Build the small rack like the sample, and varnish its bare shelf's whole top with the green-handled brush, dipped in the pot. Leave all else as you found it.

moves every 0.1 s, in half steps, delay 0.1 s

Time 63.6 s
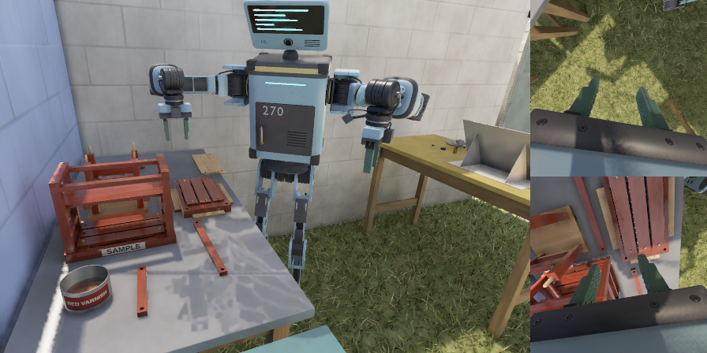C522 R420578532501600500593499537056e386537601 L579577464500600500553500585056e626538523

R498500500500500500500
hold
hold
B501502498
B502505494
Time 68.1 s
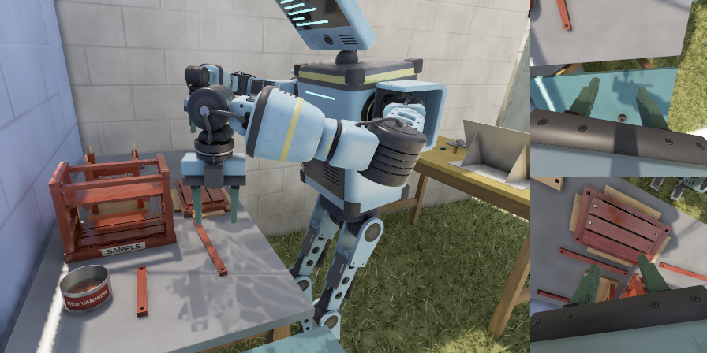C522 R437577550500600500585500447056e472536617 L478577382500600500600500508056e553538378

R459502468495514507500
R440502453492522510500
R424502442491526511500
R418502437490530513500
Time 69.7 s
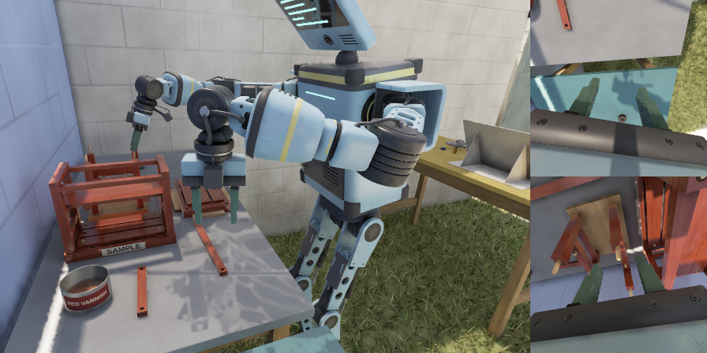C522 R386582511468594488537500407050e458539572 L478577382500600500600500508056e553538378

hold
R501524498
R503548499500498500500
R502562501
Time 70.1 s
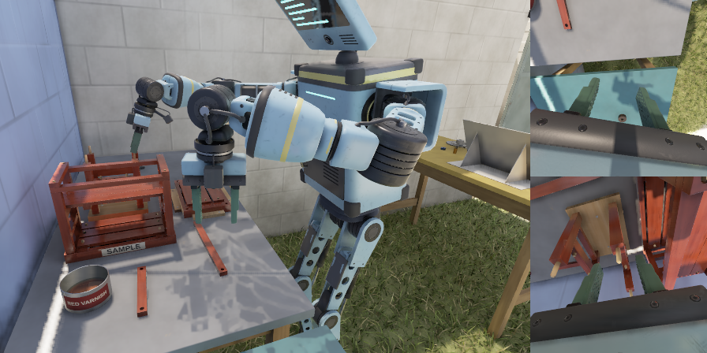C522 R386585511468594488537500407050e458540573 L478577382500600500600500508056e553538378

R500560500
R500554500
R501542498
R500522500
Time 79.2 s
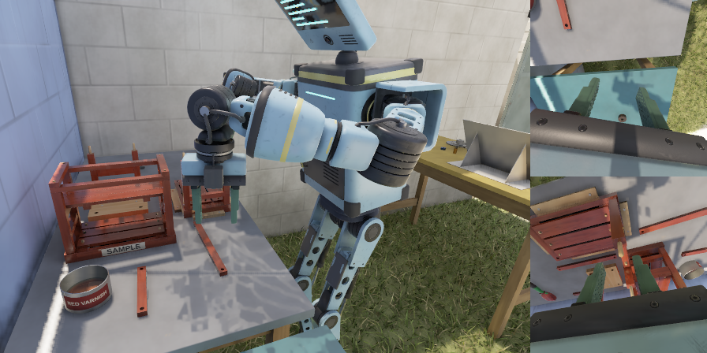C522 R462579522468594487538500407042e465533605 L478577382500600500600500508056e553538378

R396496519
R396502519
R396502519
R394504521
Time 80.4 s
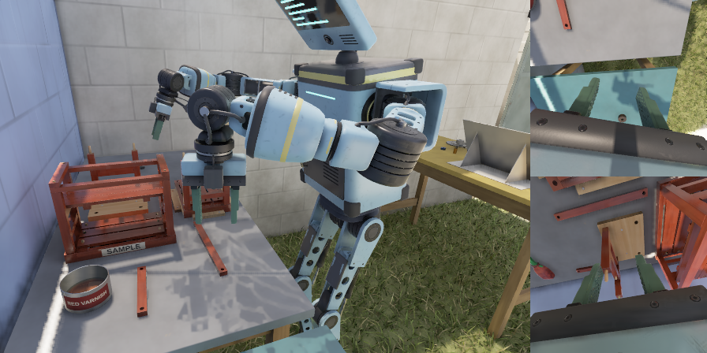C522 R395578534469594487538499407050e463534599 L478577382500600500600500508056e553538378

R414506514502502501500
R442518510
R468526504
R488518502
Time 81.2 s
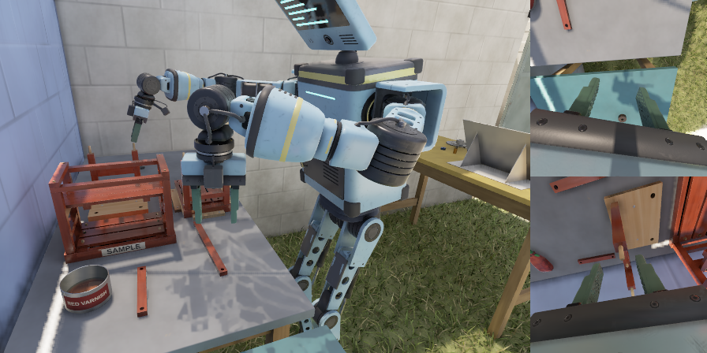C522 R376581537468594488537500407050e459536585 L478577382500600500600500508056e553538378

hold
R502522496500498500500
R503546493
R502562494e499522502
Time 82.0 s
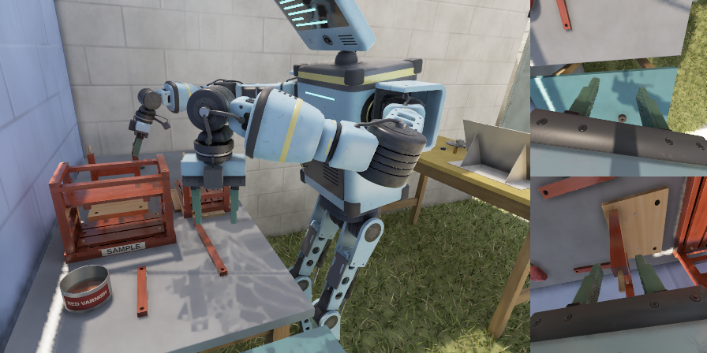C522 R376596536469594487538500407050e459542584 L477577382500600500600500508056e553538378

hold
hold
R500498500500500500460
R502500501500500500460
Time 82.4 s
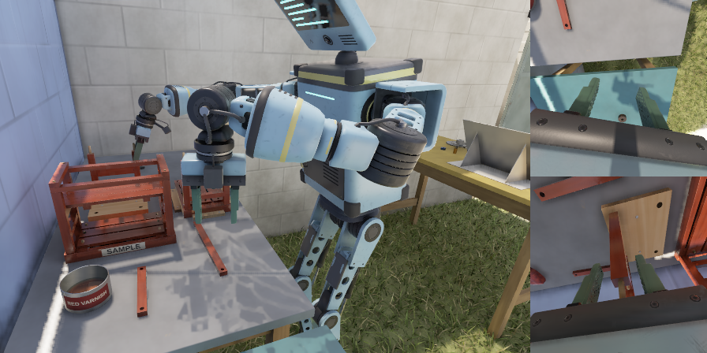C522 R376599536468594487538500407050e459544584 L478577382500600500600500508056e553538378

R502500501500500500460
R499500502500500500473
hold
hold
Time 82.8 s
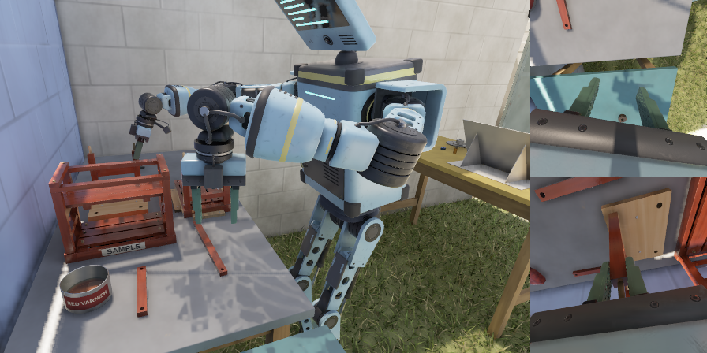C522 R376599536468594487538500407022e459544584 L478577382500600500600500508056e553538378

hold
hold
R500472500
R506446502
R528436521
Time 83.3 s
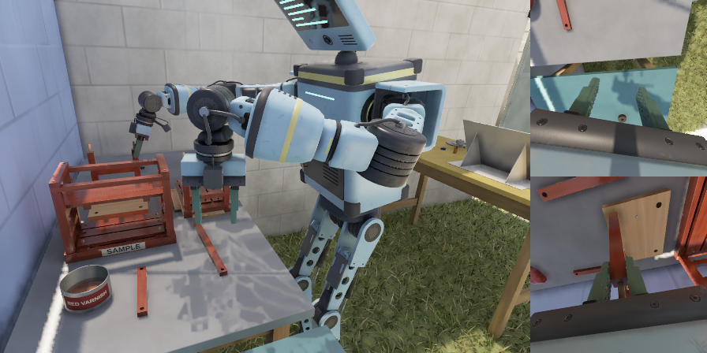C522 R376595536469594487538500407022e459543584 L477577382500600500600500508056e553538378

R558450544499500502500
R576464562
R586476569e549486616
R589484568e556488608
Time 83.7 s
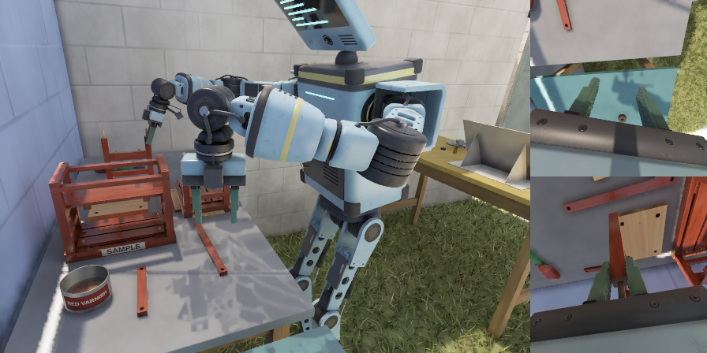C522 R389586546468594488538500407022e463539601 L478577382500600500600500508056e553538378

R591486568e562492600
R591488568499500502500
R589490568
R590496570500500500500
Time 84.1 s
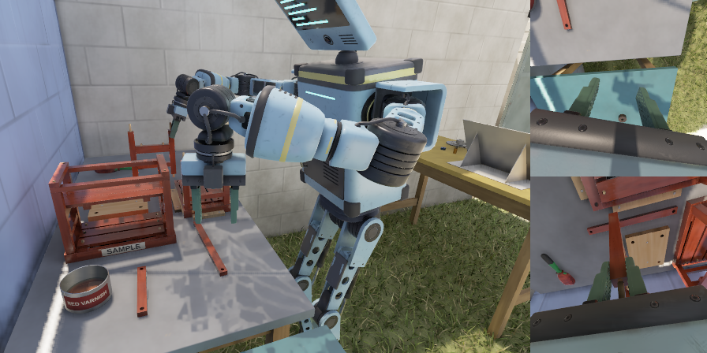C522 R406584559468594487538500407022e476537623 L477577382500600500600500508056e553538378

R591496568
R591498568
R591500568
R583508565
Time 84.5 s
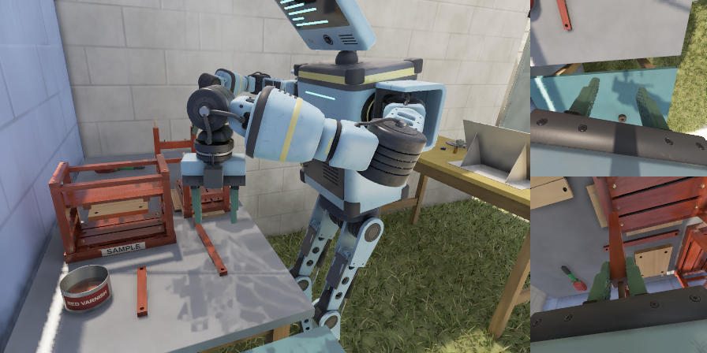C522 R428583576468594487538500407022e494537639 L477577382500600500600500508056e553538378

R572518556
R544530534
R517536511
R502526501
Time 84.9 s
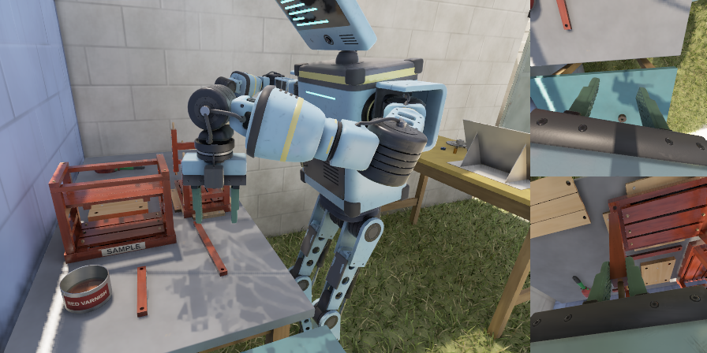C522 R441588585468594487538500407022e511536648 L478577382500600500600500508056e553538378

hold
hold
hold
hold
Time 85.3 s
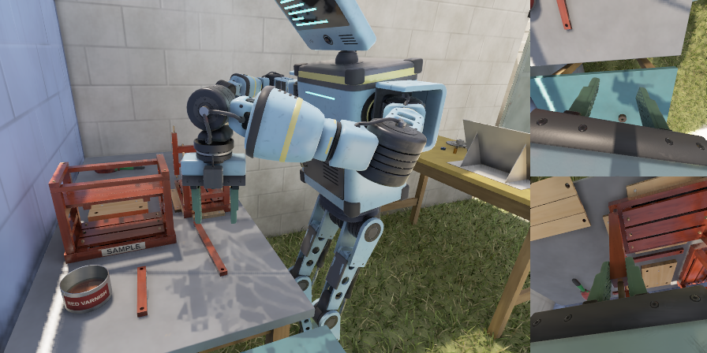C522 R441591585469594487538500407022e512536648 L478577382500600500600500508056e553538378

R502500496499502502500
R503502493
R503506493
R502508496
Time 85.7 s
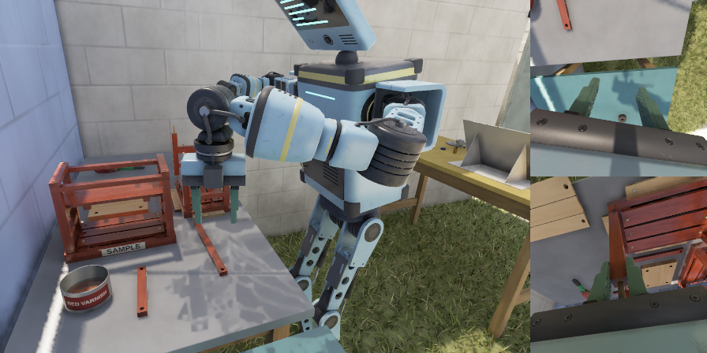C522 R441591584468594487537500407022e512536648 L477577382500600500600500508056e553538378

R500508500
R500508500
R500508500
R500510500
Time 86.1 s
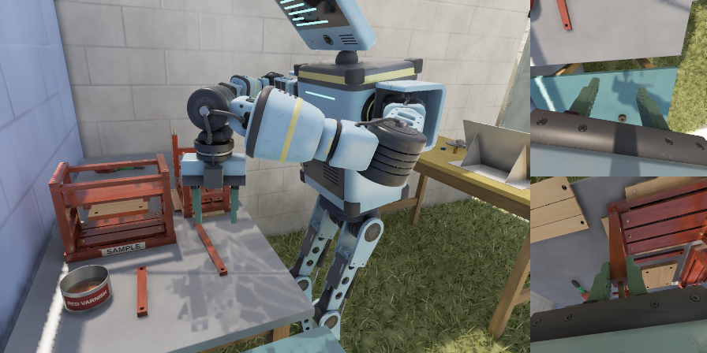C522 R441593584468594487537500407022e511536648 L477577382500600500600500508056e553538378

R500510500
R500510500
R500510500501500503500
R500510500
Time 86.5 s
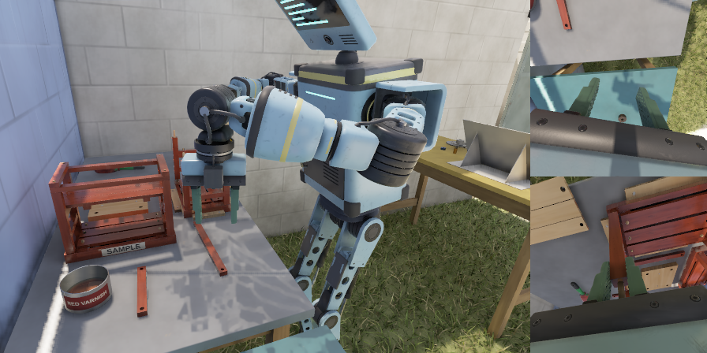C522 R441596584468594487537499407022e511536648 L478577382500600500600500508056e553538378

R499508502
R499508502
R499510502
R500510500
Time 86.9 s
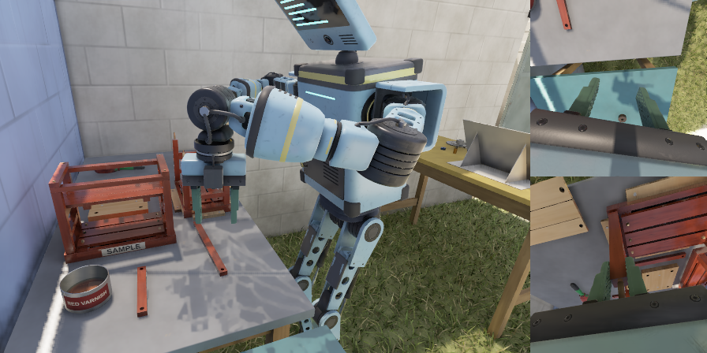C522 R441598584468594487537500407022e511536648 L478577382500600500600500508056e553538378

R498510499
R500500500
hold
hold
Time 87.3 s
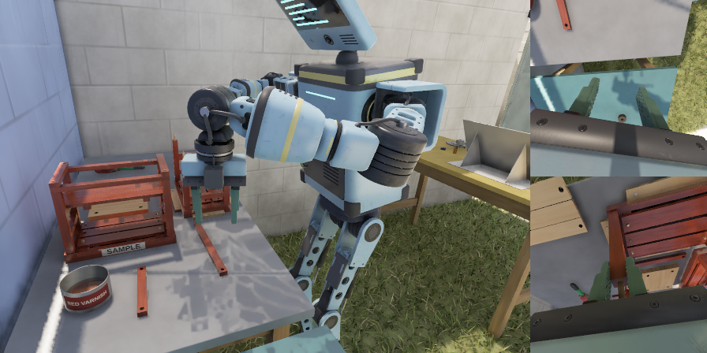C522 R441598584468594487537500407022e511536648 L478577382500600500600500508056e553538378

hold
hold
hold
R499500502500500500520
hold
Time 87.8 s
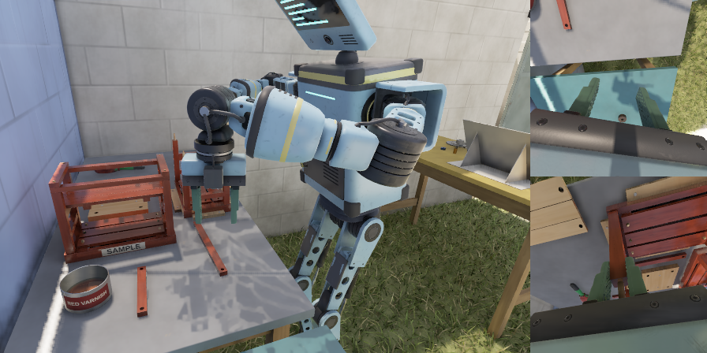C522 R441598584468594487537500407022e511536648 L478577382500600500600500508056e553538378

hold
hold
hold
hold
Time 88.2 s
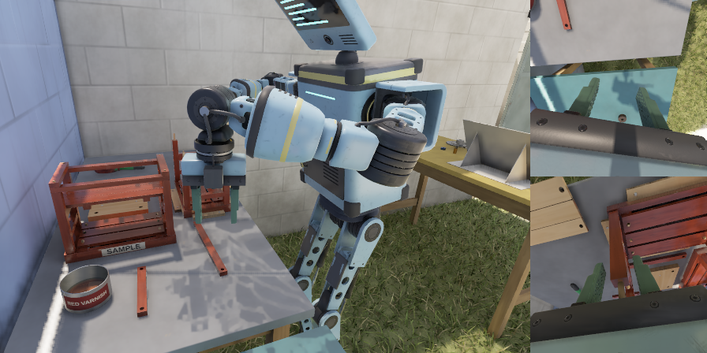C522 R441598584468594487537500407042e511536648 L478577382500600500600500508056e553538378

hold
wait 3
R500496500
R500476500
R500450500
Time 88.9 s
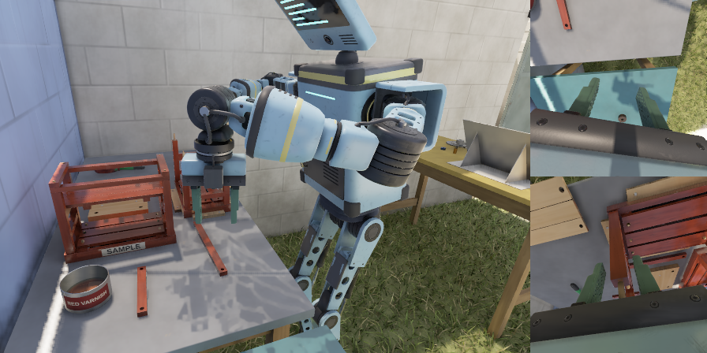C522 R441598584468594487537500407042e511536648 L478577382500600500600500508056e553538378

R501426498
R502412494
R517424479
R533448464
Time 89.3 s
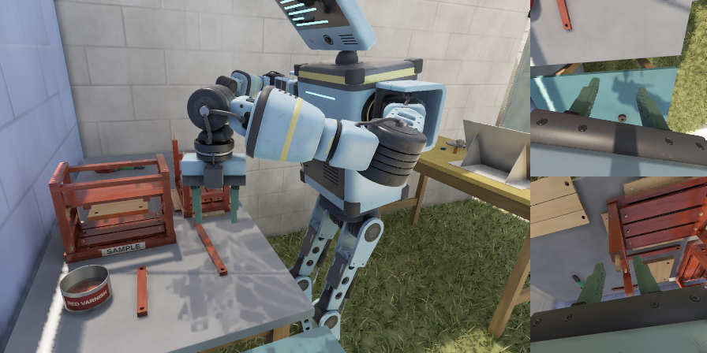C522 R441583584467594487537500407042e512535648 L478577382500600500600500508056e553538378

R534478465
R524498473500502500500
R512506486
hold
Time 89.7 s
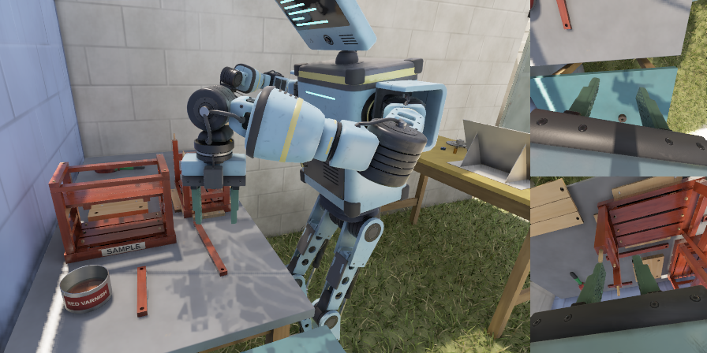C522 R448577577467594487537500407042e510535647 L478577382500600500600500508056e553538378

hold
hold
B498498497
B493493488
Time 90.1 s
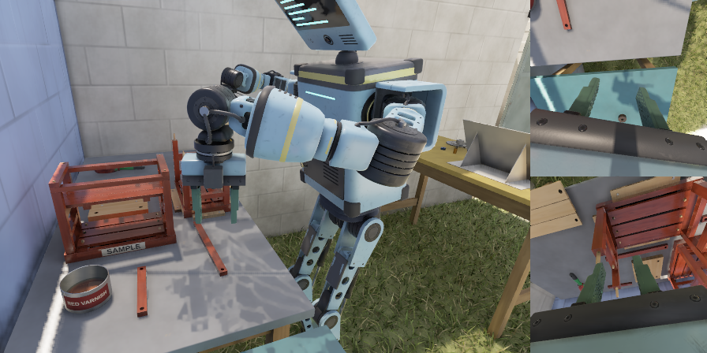C522 R448577577467594487536500407042e509535647 L478577382500600500600500508056e553538378

R501500503 B485486476
B476479464
B469474455
B466471448
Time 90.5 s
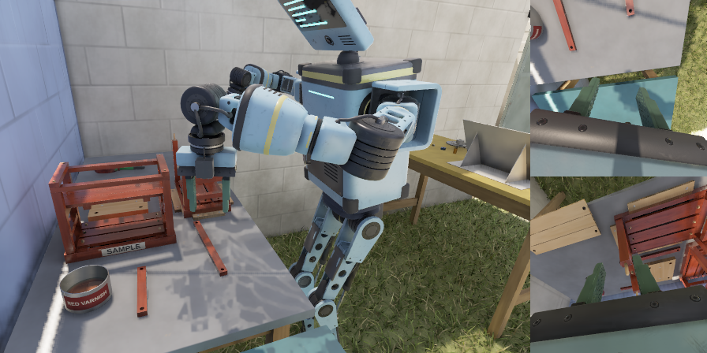C522 R458577595467594490529500404042e522535658 L471577398500600500600500499056e548538387

B464470445
B465470447
B467472451
B472476456
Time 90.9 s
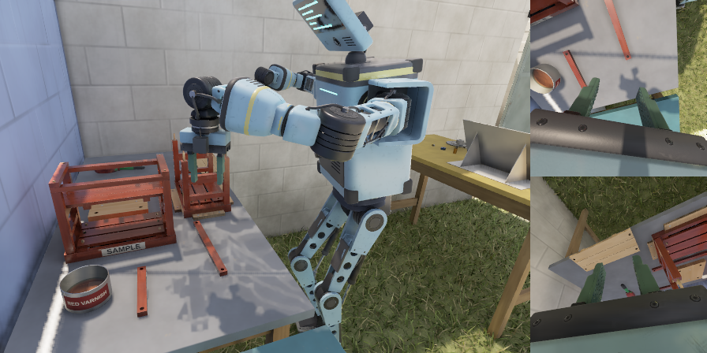C522 R483577630465594496513500401042e555535681 L464577434500600500599500483056e538538409

B478481466
B486487478
B494495491
hold
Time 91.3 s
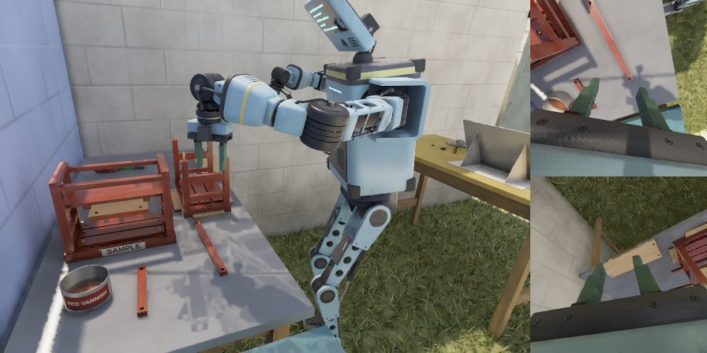C522 R500577647465594498504500400042e580535693 L463576454499600499597500474056e533538425

hold
hold
hold
hold
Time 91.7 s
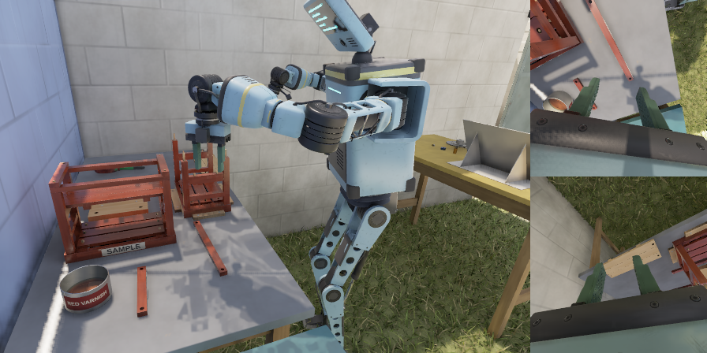C522 R499577646465594499504500400042e580535693 L462577453500600500597500475056e533538425

hold
hold
R486518501512490505500
R474540504525480510500
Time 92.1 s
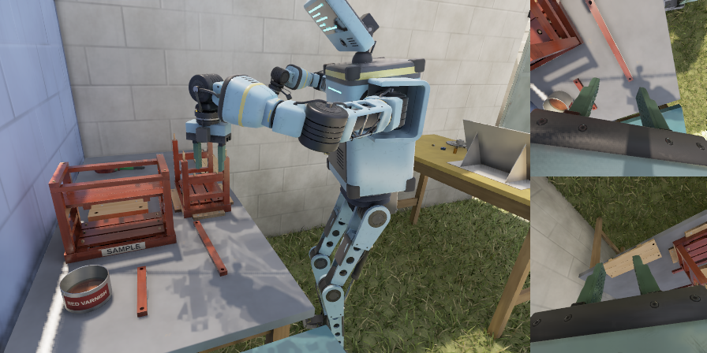C522 R499577647465594499505501400042e580535693 L463577453500600500597500474056e533538425

R460560505537472512500
R449570507545466515500
R445574507549464517500
R443576506551462519500
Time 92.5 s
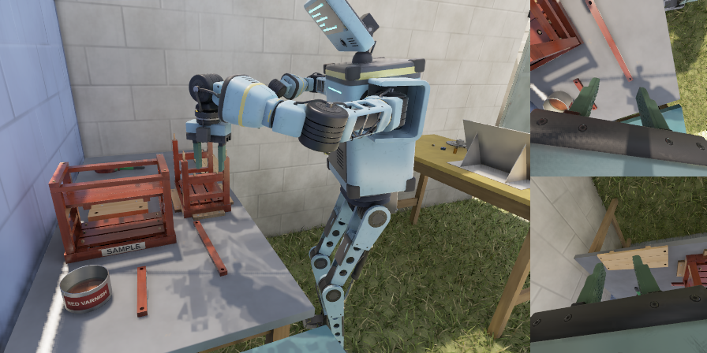C522 R489591648454587517525531408042e572537692 L463577453500600500597500474056e533538425

R443576506551462521500
R442576504551460525500
R440576502546460529500
R442574500544462533500
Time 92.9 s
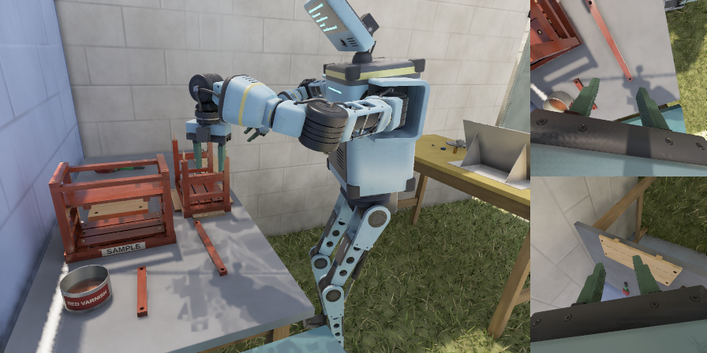C522 R478605649436571529539562432042e561545689 L463577453500600500597500474056e533538425

R442574498542462537500e463548480
R442572496538462540500
R442570494533460542500
R448572493531460542500
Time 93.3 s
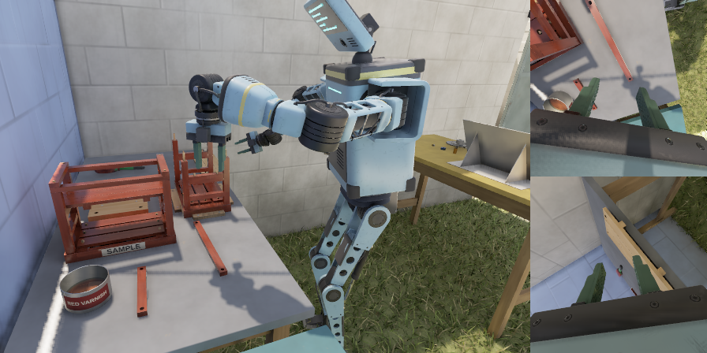C522 R464623648411538523530590469042e553555685 L463577453500600500597500474056e533538425

R452570493531462542500
R458562491528466538500
R466548494520474529500e467554454
R478532497515482519500e474536462
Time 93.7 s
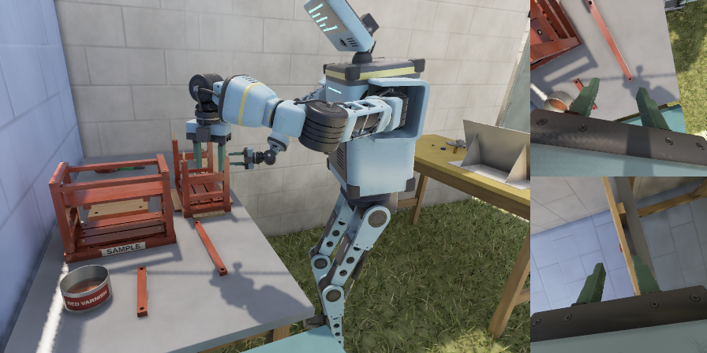C522 R454637646400507503507600495042e547571676 L463577453500600500597500474056e533538425

R488514499507490510500
hold
hold
R500500500
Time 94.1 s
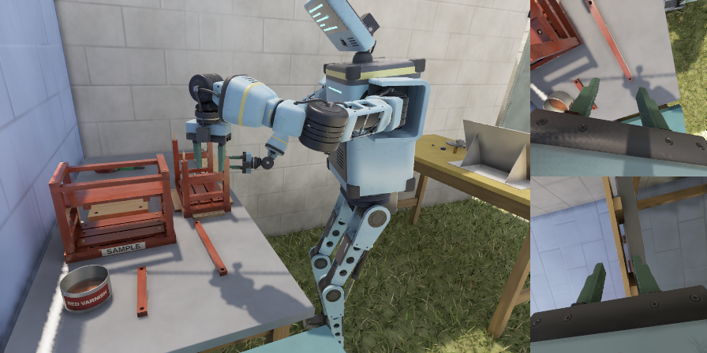C522 R451640646400500496500600500042e543576671 L463577453500600500597500474056e533538425

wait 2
R498500500
R494498500
R490498501
R488498501
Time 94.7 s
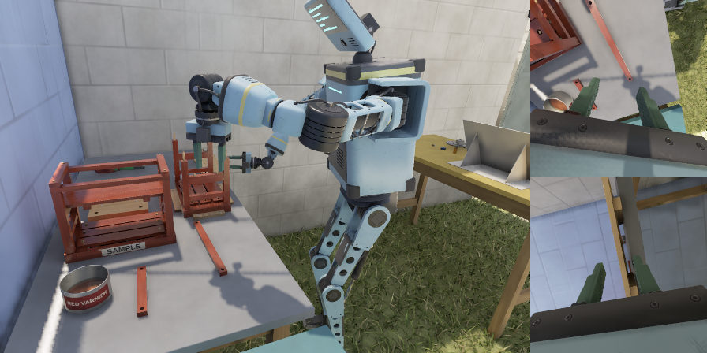C522 R451640646400500496500600500042e543576671 L463577453500600500597500474056e533538425

R488498501
R488498501500502500500
R488498499
R488500499
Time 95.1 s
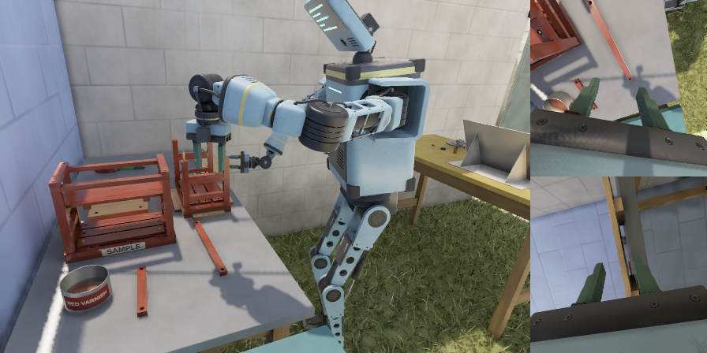C522 R448640646400500497500600500042e542576670 L463577453500600500597500474056e533538425

R490500501
R490500501
R488500499
R488500499
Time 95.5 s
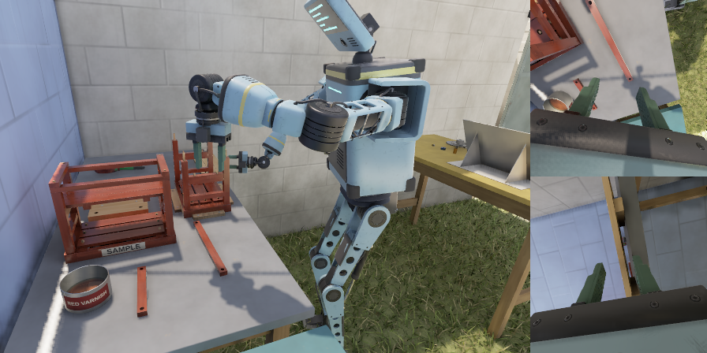C522 R446639646400500497500600500042e541577669 L463577453500600500597500474056e533538425

R490500499
R490500499
R488500499
R488500499
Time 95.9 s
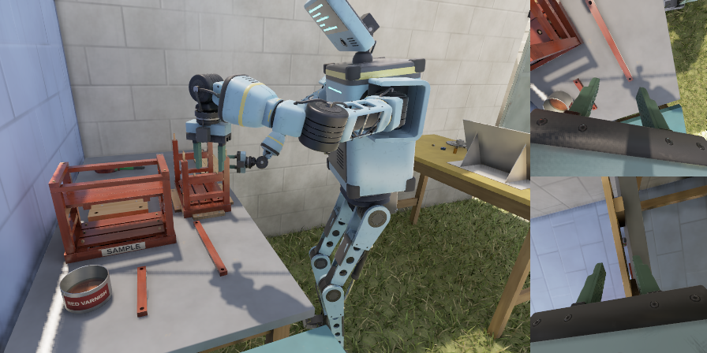C522 R443639646400500497500600500042e540577667 L463577453500600500597500474056e533538425

R490500501
R490500501
R490500499
R488502497
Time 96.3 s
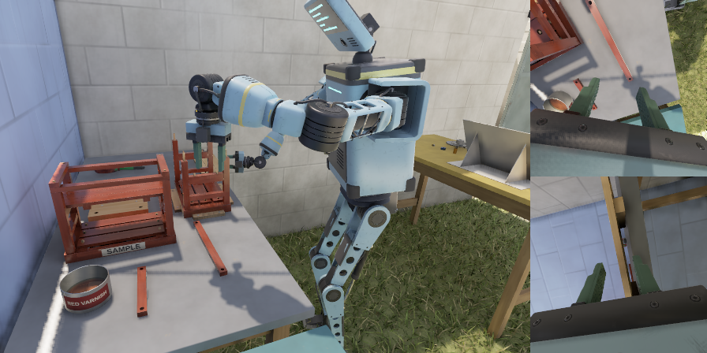C522 R441639646400500497500600500042e539578666 L463577453500600500597500474056e533538425

R488502499
R490500499
R490498501
R488500499
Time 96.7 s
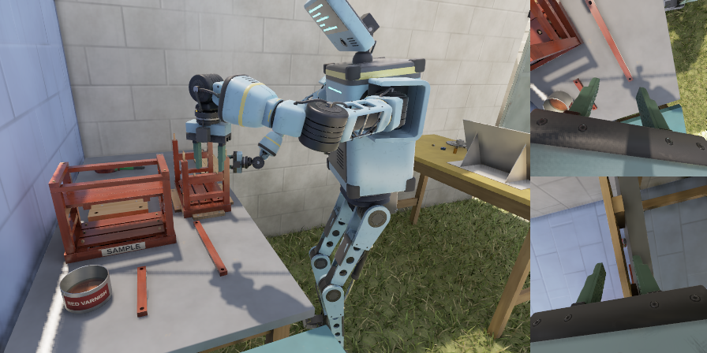C522 R439640646400500497500600500042e537578665 L463577453500600500597500474056e533538425

R488500499
R488500499
R490500501
R490500499
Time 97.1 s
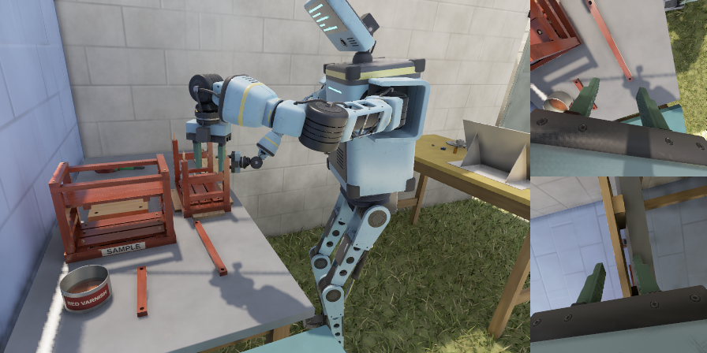C522 R436639646400500497500600500042e536579663 L463577453500600500597500474056e533538425

R500500500
hold
hold
hold
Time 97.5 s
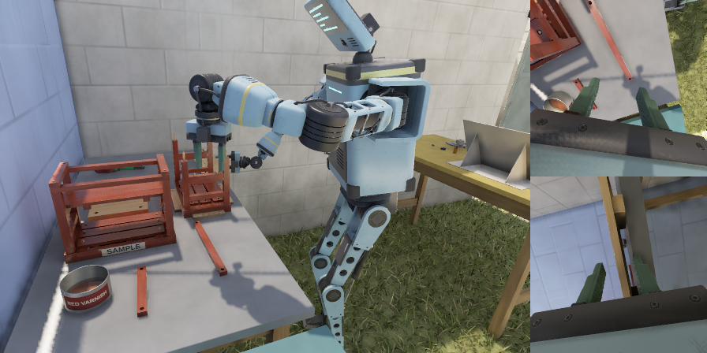C522 R436639646400500497500600500042e536579663 L463577453500600500597500474056e533538425

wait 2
R502500500
R502500500500500500460
R502500500500500500460
R502500500500500500464
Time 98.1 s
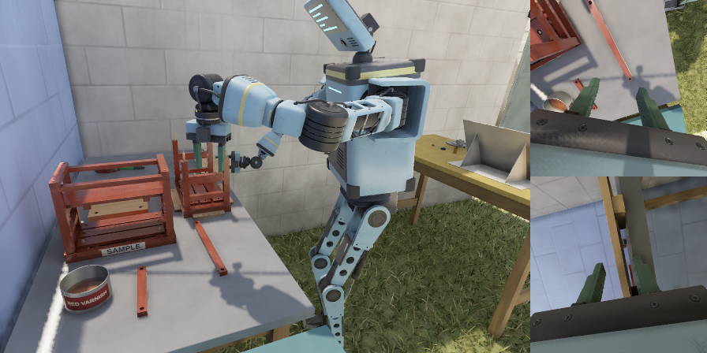C522 R436639646400500497500600500037e536579663 L463577453500600500597500474056e533538425

hold
hold
hold
hold
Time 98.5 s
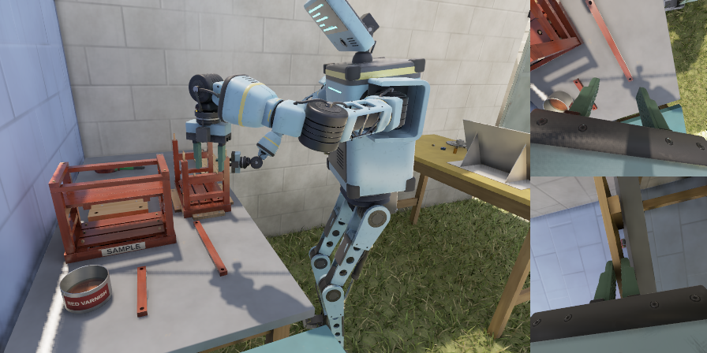C522 R436640646400501497501600500010e537579664 L463577453500600500597500474056e533538425

hold
hold
R498470500
R498438498
R500408494
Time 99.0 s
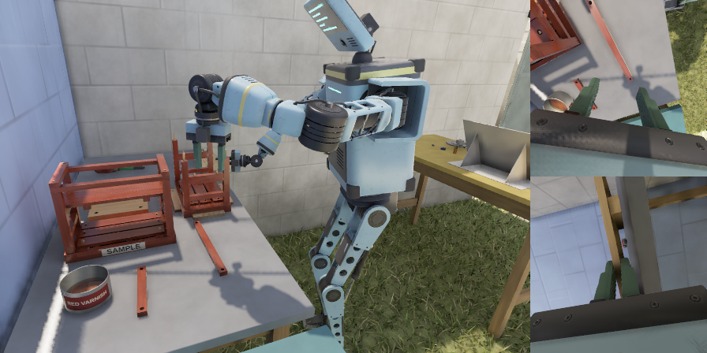C522 R436636646400501497501600500010e537577665 L462577453500600500597500474056e533538425

R503396488
R501386484e519438543
R501386476e516440535
R502388472e518448529
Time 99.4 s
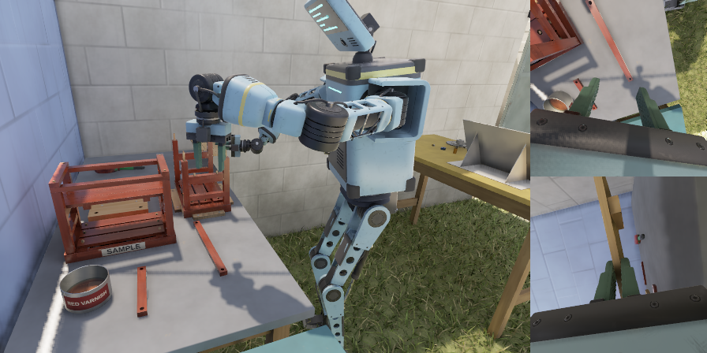C522 R437613643400501497501600500010e541565675 L463577453500600500597500474056e533538425

R504388472e518454525
R504386472e517458523
R504388470e513462517
R504394462e505466510
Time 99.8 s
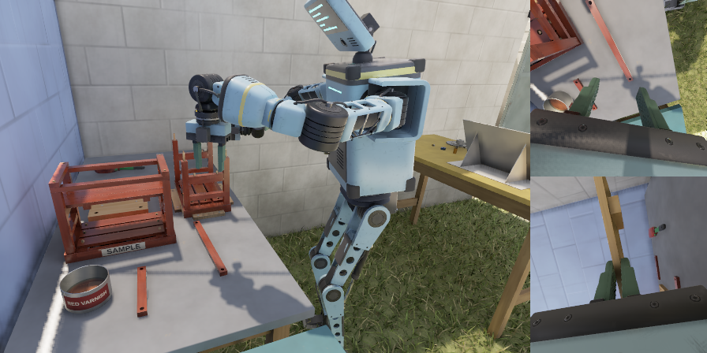C522 R438590637400502497502600500010e545554681 L463577453500600500597500474056e533538425

R503396450e496472502
R509434424500500502500e473490486
R510460400e452504471
R513478387e438512460
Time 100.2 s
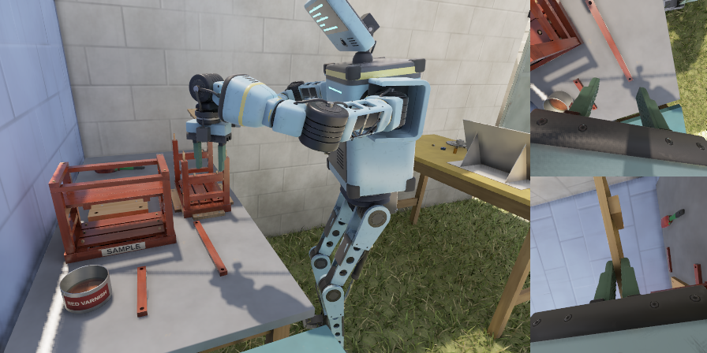C522 R440572624400501498501600501010e544548682 L463577453500600500597500474056e533538425

R513480387498498504500e435514452
R513482387e433516444
R513482389e434516436
R515486387e434516428
